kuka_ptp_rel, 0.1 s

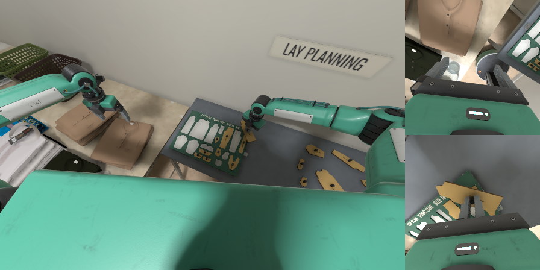R joints 72 42 -101 93 74 -68 102, 579 -232 78, 1 0 -100, -73 -69 -1, 11. L joints 69 77 -77 113 -97 85 -144, 486 438 250, 0 0 -100, 0 -100 0, 110. Torso joints 821. Base. Camera 124 6 746, 51 4 -86, 7 -100 0

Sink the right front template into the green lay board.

R: PTP_REL {A1 -0.64, A2 -2.64, A3 0.83, A4 -0.54, A5 -0.77, A6 -1.11, A7 6.44}
R: GRIP(0.0)
